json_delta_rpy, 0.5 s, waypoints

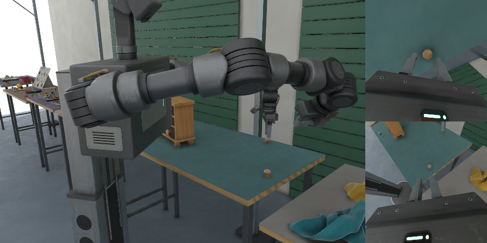R 591 101 291, -37 67 -64, 88 48 0, 20. L 487 688 56, 0 0 -100, -18 98 0, 46. Base. Camera 499 -891 574, -28 92 -27, 96 28 -3

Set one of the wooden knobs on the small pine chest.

{"right": {"position": {"x": 0.1, "y": -0.1, "z": -0.1}, "rotation": {"roll": 0.1, "pitch": 0.1, "yaw": -0.1}}, "left": {"position": {"x": -1.6, "y": 4.6, "z": -35.3}}}
